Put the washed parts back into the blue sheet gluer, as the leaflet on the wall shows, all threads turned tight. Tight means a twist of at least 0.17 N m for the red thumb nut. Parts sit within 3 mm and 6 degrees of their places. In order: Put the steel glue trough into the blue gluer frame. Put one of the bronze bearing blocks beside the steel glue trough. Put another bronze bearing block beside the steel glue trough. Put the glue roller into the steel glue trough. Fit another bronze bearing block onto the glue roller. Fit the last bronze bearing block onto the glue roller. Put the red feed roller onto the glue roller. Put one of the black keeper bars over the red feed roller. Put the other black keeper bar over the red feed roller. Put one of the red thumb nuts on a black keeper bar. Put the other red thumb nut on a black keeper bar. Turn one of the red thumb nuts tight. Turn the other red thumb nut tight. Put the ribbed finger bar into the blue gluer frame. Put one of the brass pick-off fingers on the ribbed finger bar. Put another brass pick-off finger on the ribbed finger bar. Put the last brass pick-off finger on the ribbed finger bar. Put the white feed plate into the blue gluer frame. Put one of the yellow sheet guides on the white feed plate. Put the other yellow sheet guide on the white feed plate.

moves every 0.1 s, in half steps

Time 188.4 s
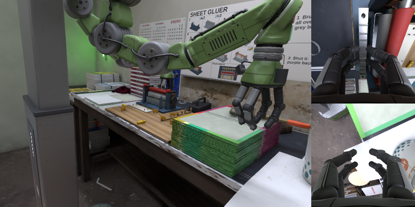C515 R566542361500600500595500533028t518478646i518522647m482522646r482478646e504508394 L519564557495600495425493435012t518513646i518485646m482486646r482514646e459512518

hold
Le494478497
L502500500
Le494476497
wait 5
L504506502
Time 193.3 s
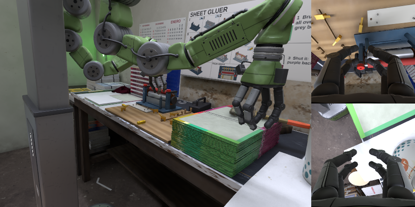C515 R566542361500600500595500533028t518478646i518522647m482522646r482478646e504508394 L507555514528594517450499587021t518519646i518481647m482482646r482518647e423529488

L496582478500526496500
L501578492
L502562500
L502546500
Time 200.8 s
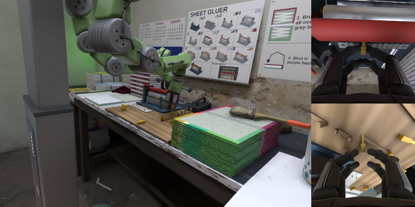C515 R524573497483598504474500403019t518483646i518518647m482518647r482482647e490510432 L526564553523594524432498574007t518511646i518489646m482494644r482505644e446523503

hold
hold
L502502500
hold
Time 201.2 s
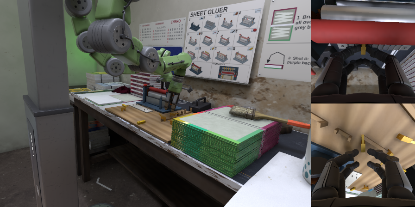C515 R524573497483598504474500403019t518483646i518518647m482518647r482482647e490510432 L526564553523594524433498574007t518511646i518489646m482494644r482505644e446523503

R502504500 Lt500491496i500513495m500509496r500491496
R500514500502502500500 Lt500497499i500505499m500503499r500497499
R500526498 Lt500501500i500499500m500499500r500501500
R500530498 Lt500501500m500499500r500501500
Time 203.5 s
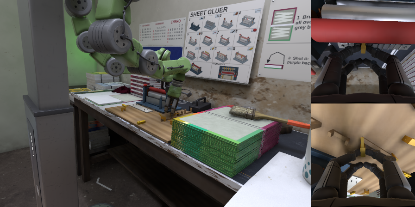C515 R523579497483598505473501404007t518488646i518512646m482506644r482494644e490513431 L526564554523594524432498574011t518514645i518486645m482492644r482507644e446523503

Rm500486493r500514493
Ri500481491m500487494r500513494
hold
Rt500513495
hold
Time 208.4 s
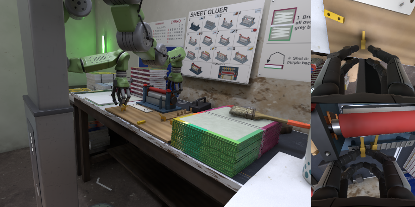C515 R532565548501598521436484575006t518489646i518511646m482506644r482495644e500505465 L454573509500600500576500436020t518518647i518482646m482482646r482518646e387519473

R504508498
hold
hold
hold
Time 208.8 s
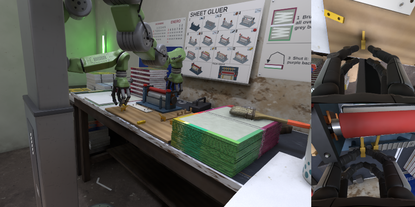C515 R533565548501598521436484575006t518489646i518511646m482506644r482495644e500505465 L454573509500600500576500436020t518518647i518482646m482482646r482518646e387519473

hold
hold
R502500498
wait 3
Rt500507497i500491497m500493497r500507497 L504516500502498500500
Rt500501500i500499500m500499500r500501500 L504530500
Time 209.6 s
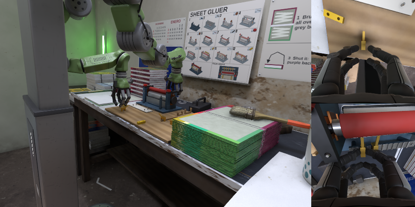C515 R533565548501598521436484575007t518489646i518512647m482506644r482494644e500505465 L454575509500600500577500436020t518518647i518482646m482482646r482518646e387519473

Rt500499500i500501500m500501500r500499500 L504534498
Rt500498500i500501500m500502500r500498500 L502530498
Rt500498499i500501499 L502518498
Rt500498500m500501500r500499500
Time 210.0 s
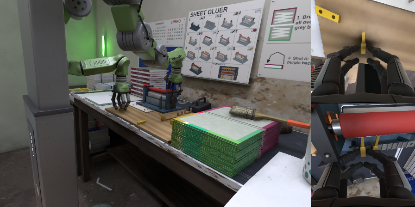C515 R533565548501598521436484575011t518486646i518514647m482508644r482492644e500505465 L454580508500600500577500436020t518518647i518482646m482482646r482518646e387521473

Ri500501499 L502502500
R502500498t500499500
hold
R502498498 L504500500
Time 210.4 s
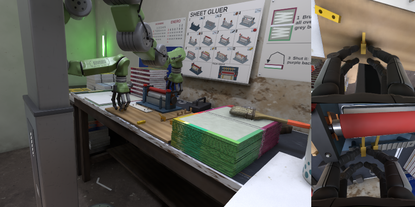C515 R533565548501598521436484575013t518486646i518515646m482508644r482492644e500505465 L454580509500600500577500436020t518518647i518482646m482482646r482518646e387521473

hold
R502500500
Ri500499500
hold
Lt500497499i500502500m500502500r500498500
Lt500494499i500504500m500504500r500496500
Lt500495500r500496500
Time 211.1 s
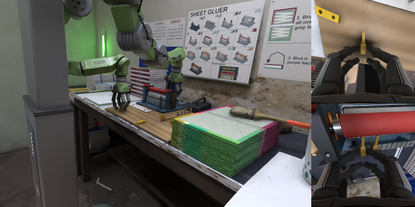C515 R532565548501598521436484575013t518485646i518514646m482508644r482492644e500505465 L454580509500600500577500436016t518515646i518484646m482484646r482516646e387521473

Lt500496500i500504500m500504500r500496500
Lt500497500i500504500m500504500r500496500
Lt500499500i500502500m500501500r500498500
Lt500495498i500507497m500506497r500494497
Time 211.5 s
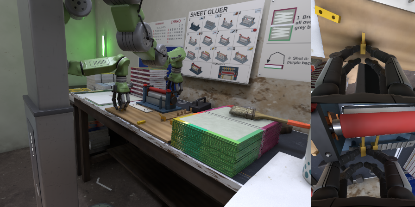C515 R532565548501598521436484575013t518485646i518514646m482508644r482492644e500505465 L454580509500600500577500436010t518512647i518487647m482488646r482512646e387521473

Lt500490496i500514494m500513494r500487494
Lt500486494i500519491m500517492r500483492
Lt500487494i500518492r500487494
Lt500487494i500519492m500512495r500488495
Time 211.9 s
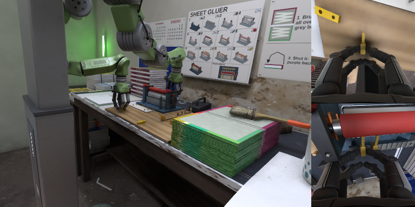C515 R532565548501598521436484575013t518485646i518514646m482508644r482492644e500505465 L454580509500600500577500436007t518510646i518488646m482494643r482506643e387521473

hold
hold
R502478498 L504486500500498500500i500519491m500512494r500488494
R502452498 L511472505500492500500
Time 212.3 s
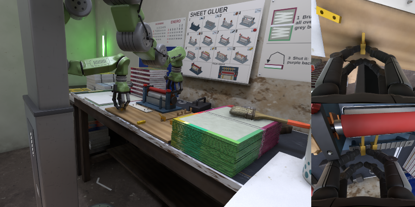C515 R532562548501598521436484575013t518485646i518514646m482508644r482492644e500505465 L455578509500600500578500437007t518511646i518488646m482494644r482506644e387521473

R502428496 L531462521502466502500
R500426486498504500500i500501501m500504501r500496501 L555458538502436504500
R501436458496512502500m500505501r500495501e498484500 L572454552502414504500e591518544
R497458424494522503500m500506502r500494502e483516456 L579452558503406506500
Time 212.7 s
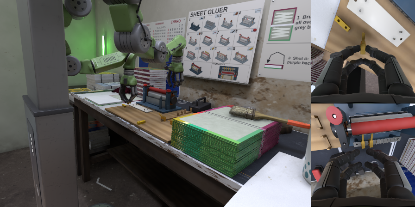C515 R532548542501598520440485579014t518485646i518515647m482511645r482489645e499502463 L465570517498600501598502479007t518511646i518488646m482494644r482506644e399522479

R494476392492530501500t500500501 L581452557501402506500
R490486376492534501500 L581448557500404504500
R487496369490534503500 L579448558500404504500
R489504368489536505500m500501500r500499500 L577450558498404504500
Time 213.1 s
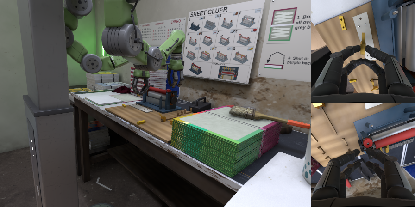C515 R529545517505599515460488591014t518485647i518515647m482514646r482486646e494510447 L481559529494600498589506546007t518511646i518488646m482494644r482506644e420519490

R489508370489536505500 L579450558498404504500
R492510372489536505500 L579452560498404504500
R492510372489536505500 L577454560498404502500
R491510370491536505500 L577460560496404502500
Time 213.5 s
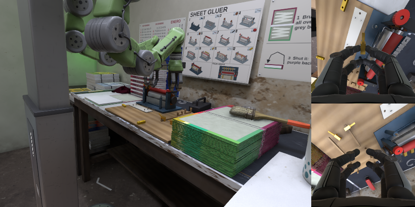C515 R527546491505600508484493598014t518485647i518515647m482515646r482485646e486513429 L496549541495600491540510591007t518511646i518488646m482494644r482506644e437510503

R489510368491536507500e450476411 L577474558496404500500
R489510370491536507500e446468415 L577486558496404500500
R492508374491534507500e448478429 L575496558498402498500e550480551
R493508384491532507500 L575504556498404498500e541466544
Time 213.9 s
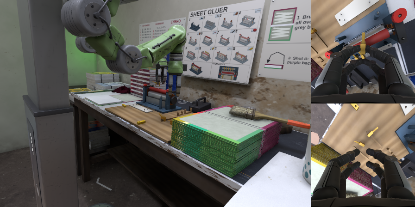C515 R524547465502600503509496600014t518485647i518515647m482515646r482485646e475510412 L511546553501599487473513595007t518511646i518488646m482494644r482506644e451505515

R494506410492526505500 L572514552498410496500e530478537
R497508438494518505500 L559530544498424496500
R500506468 L539550528500452496500
L519564512
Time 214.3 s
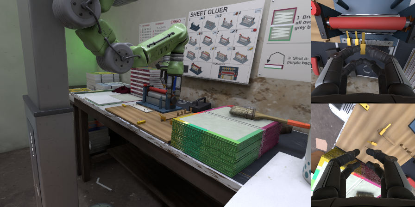C515 R523547455500600501519499598014t518485647i518515647m482515646r482485646e469509406 L522552560508599487434515573007t518511646i518488646m482494644r482506644e457502522

R502504498 L506568501
L504552498
L504528498
L502512498
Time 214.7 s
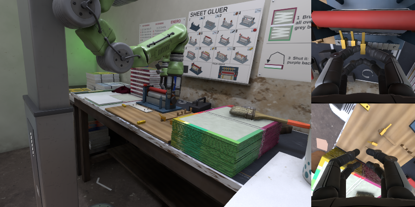C515 R523547454500600500519500598014t518485647i518515647m482515646r482485646e469509406 L522561560509599488434515574007t518511646i518488646m482494644r482506644e457506521

hold
hold
hold
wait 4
L504510502498500500500
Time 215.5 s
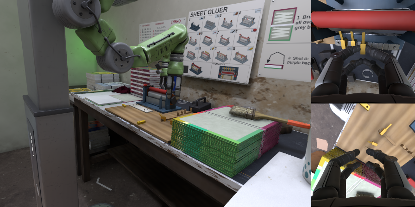C515 R523547454500600500519500598014t518485647i518515647m482515646r482485646e469509406 L522561560509599488434515574007t518511646i518488646m482494644r482506644e456507521

L504518502496500502500
L504522502496500502500
L504520502
L502516502
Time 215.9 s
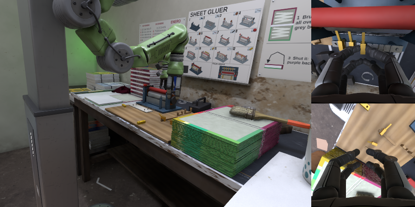C515 R523547454500600500519500598014t518485647i518515647m482515646r482485646e469509406 L522565561508599486434516574007t518511646i518488646m482494644r482506644e457507522

L500510502
L500506502
hold
hold
Lt500490496i500515494m500509496r500491496
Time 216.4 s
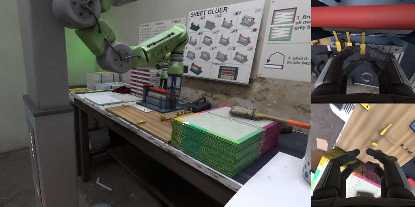C515 R523547454500600500519500598014t518485647i518515647m482515646r482485646e469509406 L522566561509599486434516574007t518510646i518488646m482494644r482506644e457507522

Lt500497499i500505498m500503499r500497499
Lt500501500i500499500m500499500r500501500
Lt500501500i500499500m500499500r500501500
Lt500502500i500499500m500498500r500502500
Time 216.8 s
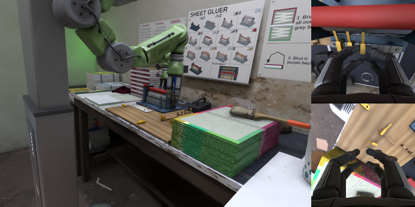C515 R523547454500600500519500598014t518485647i518515647m482515646r482485646e469509406 L522566561509599486434516574010t518512646i518486647m482493644r482507644e457507522

Li500499500
Lt500502500
hold
hold
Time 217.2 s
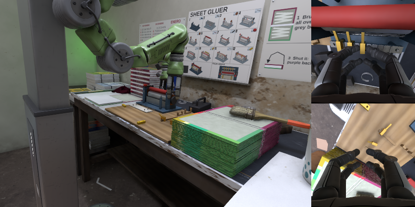C515 R523547454500600500519500598014t518485647i518515647m482515646r482485646e469509406 L522566561509599486434516574013t518513646i518485647m482492644r482508644e457507522

hold
hold
L502500500t500502500
L502498500
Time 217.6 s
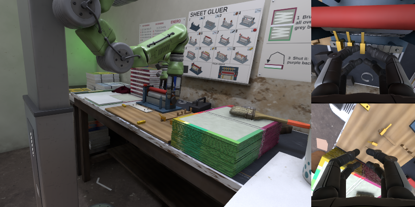C515 R523547454500600500519500598014t518485647i518515647m482515646r482485646e469509406 L522566561509599486434516574014t518514646i518485647m482492644r482508644e457507522

hold
Lt500499500
Lt500499500
Li500500499
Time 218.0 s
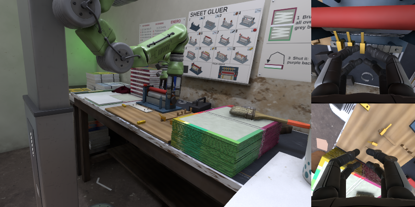C515 R523547454500600500519500598014t518485647i518515647m482515646r482485646e469509406 L522565561509599486434516574014t518514646i518484647m482492644r482508644e457507522

R506502501 L504498500t500501500i500499499m500498500r500502500
R522500516500504500500 L504478500
R540498530500508500500 L504454496500502500500m500497500r500503500
R551498541500510500500 L502434478500512502500t500501500m500496501r500504501
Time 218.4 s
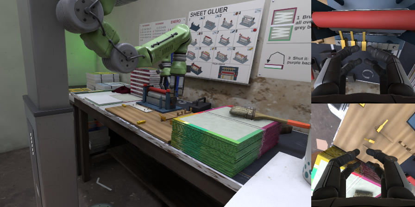C515 R528547458500600500523500597014t518485647i518515647m482515646r482485646e473509409 L522559560509599486435516574015t518515646i518484646m482489644r482511644e457506522

R551498539500510500500 L501428454502524502500i500500501m500495502r500505502
R534496516500512500500 L501436423504542502500
R517494488500516500500 L501454397504554504500t500501500m500497501r500503501
R520494482502516498500 L499472379504564504500
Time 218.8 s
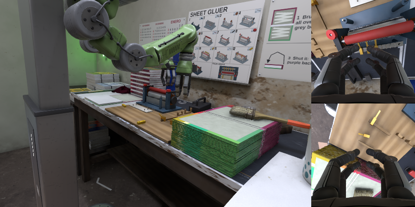C515 R534546461499600500532501595014t518485647i518515647m482515646r482485646e479509414 L521547544504599487460513591017t518516646i518483647m482485646r482515646e456504514

R539494490502514498500 L496482372506568503500m500498501
R574496496500514500500 L497490369506570501500
R602498495498516500500 L500498373506570501500
R619496487500518500500e574482532 L501510385504564502500r500501501
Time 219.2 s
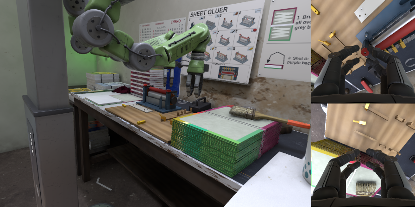C515 R549545459499600500542501591014t518485647i518515647m482515646r482485646e487508419 L520545518499600493507507599017t518516646i518484647m482483647r482516646e452503500

R622494472500518498500e571476522 L500522393504558502500
R604494444500518498500e557478506 L497544398504556500500
R584496420500518498500 L496564396504556498500
R564494402502518498500 L496574394504556498500
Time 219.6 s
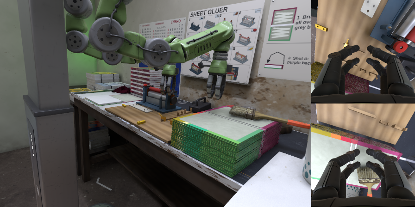C515 R569543447499600500553501585014t518485647i518515647m482515646r482485646e500503421 L519554498497600497545504589017t518516646i518484647m482483647r482517647e447508490

R549494402500516498500 L496574396504556496500
R533498422500512498500 L497574400502554496500
R525500451498508498500 L498570410502550496500
R516500478 L499560436500534498500
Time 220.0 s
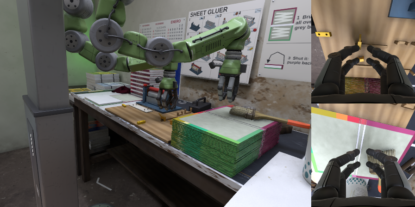C515 R575542432500600500560500580014t518485647i518515647m482515646r482485646e503503416 L518569478499600501575500566017t518516646i518484647m482483647r482517647e443515483

L500548466500520498500
L503528488
R502502500
hold
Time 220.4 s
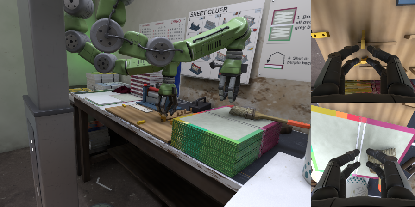C515 R575542432500600499560500580014t518485647i518515647m482515646r482485646e504503416 L518574475500600500578500562017t518516646i518484647m482483647r482517647e442517481

hold
hold
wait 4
R504504502
hold
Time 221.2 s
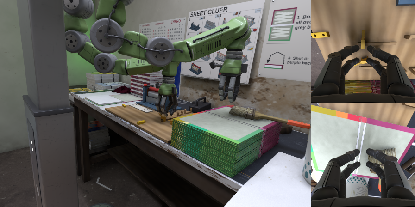C515 R575542432500600500560500580014t518485647i518515647m482515646r482485646e504503416 L518573475500600500578500563017t518516646i518484647m482483647r482517647e442518482

hold
hold
L500516500
L500530500500502500500
L500536500
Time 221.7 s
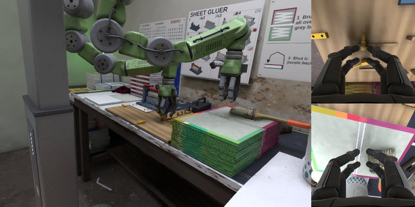C515 R575542432500600500560500580014t518485647i518515647m482515646r482485646e504503416 L517576475500600500578500562017t518516646i518484647m482483647r482517647e442518482

L502530500
L502518500
L502508500
Le500486502
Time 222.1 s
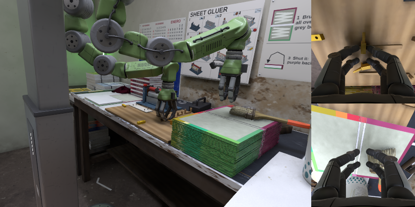C515 R575542432500600500560500580014t518485647i518515647m482515646r482485646e504503416 L517580475500600500579500562017t518516646i518484647m482483647r482517647e441520482

hold
hold
Lt500498501i500503500m500504500r500496500
Lt500496501i500505500m500506500r500494500
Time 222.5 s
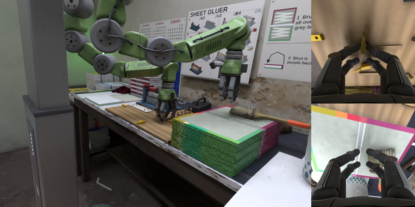C515 R575542432500600500560500580014t518485647i518515647m482515646r482485646e504503416 L517580475500600500578500562016t518516646i518484647m482484647r482516647e441519482

Lt500495501i500505500
Lt500498499i500502499m500503499r500497499
Lt500494497i500508496m500508496r500491496
Lt500489495i500516493m500515493r500485493
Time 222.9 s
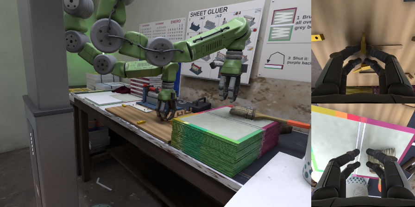C515 R575542432500600500560500580014t518485647i518515647m482515646r482485646e504503416 L517580475500600500579500562009t518513647i518488646m482490646r482510646e441519482

Lt500486494i500520491m500518491r500481491
Lr500485493
hold
hold
L504486500
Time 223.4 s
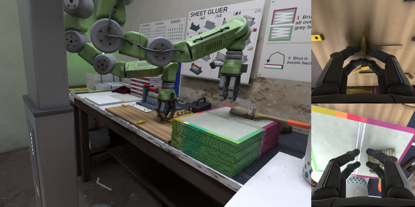C515 R575542432500600500560500580014t518485647i518515647m482515646r482485646e504503416 L517580475500600500579500562007t518512646i518489646m482494644r482505644e441519482

L502470504500498500500
L503452528500486502500
L502442554498472504500
L505428580496460504500
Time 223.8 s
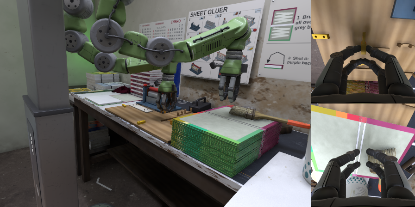C515 R575542432500600500560500580014t518485647i518515647m482515646r482485646e504503416 L517569482499600499570501571007t518512646i518489646m482494644r482505644e442516483

L505424598496452504500
L506422606496446504500
L504422606496446504500
L504422604496446504500
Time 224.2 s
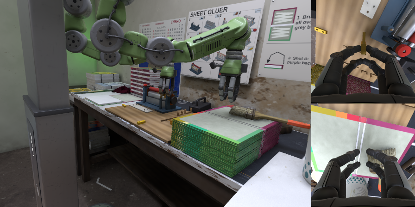C515 R575542433500600500560500580014t518485647i518515647m482515646r482485646e504503416 L517553503498600495540505592007t518512646i518489646m482494644r482505644e445509491

L504426604496446504500
Re498502500 L504448608496444504500e521456548
L503474612496444502500e522472552
L503496620496440502500e517486559
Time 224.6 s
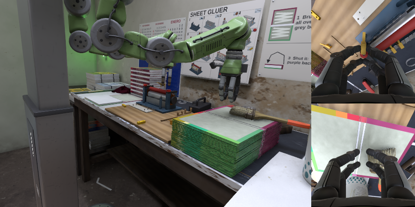C515 R575542432501600500560500580014t518485647i518515647m482515646r482485646e504503416 L517544526499600491501509600007t518512646i518489646m482494644r482505644e450501500

Re498492500 L502508627496436502500e519498564
L503512631496432500500
L503516631496432498500
L502524625496436496500
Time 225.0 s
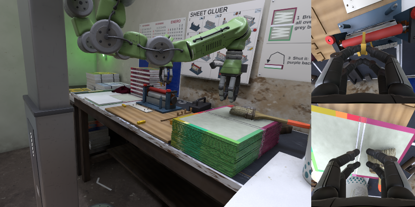C515 R575542432501600500560500580014t518485647i518515647m482515646r482485646e504502416 L517547552504599487455513588007t518512646i518489646m482494644r482505644e454501514

L500534611496442496500
L503550576500460498500
L503562542502478498500
L504560514502492500500
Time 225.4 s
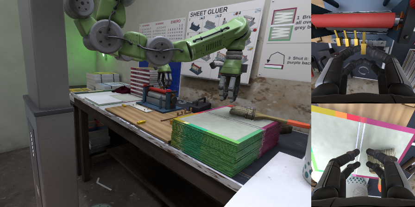C515 R575543433500600499560500580014t518485647i518515647m482515646r482485646e504502416 L517557567508599487435515574007t518512646i518489646m482494644r482505644e455503524

L502548500
L504528496
hold
hold
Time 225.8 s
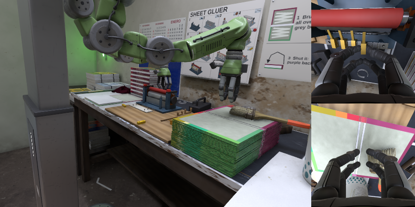C515 R575543432500600500560500580014t518485647i518515647m482515646r482485646e504502416 L517562566508599487435515574007t518512646i518489646m482494644r482505644e455506524

hold
hold
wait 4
L502508500498498498500
L502516500
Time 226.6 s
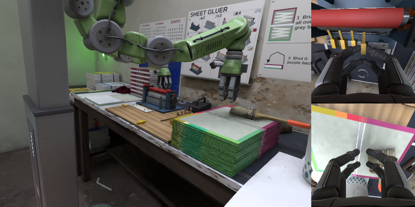C515 R575543432500600499560500580014t518485647i518515647m482515646r482485646e504502416 L517562566509599487435516574007t518512646i518489646m482494644r482505644e455506524

L500520500
L502518500
L502514500
L500510500
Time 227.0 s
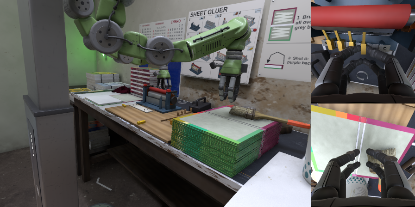C515 R575543432500600499560500580014t518485647i518515647m482515646r482485646e504502416 L517566566509599486434516574007t518512646i518489646m482494644r482505644e454507524

hold
hold
hold
Lt500490496i500514494m500511495r500489495
Lt500497499i500505499m500504499r500496499
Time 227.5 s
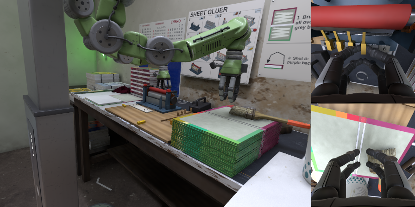C515 R575543432500600499560500580014t518485647i518515647m482515646r482485646e504502416 L517566566509599486434516574007t518512646i518489646m482494644r482505644e454507524

Lt500501500i500499500m500499500r500501500
Lt500501500i500499500m500499500r500501500
Lt500502499i500499499m500498499r500502499
Lt500502500i500499500
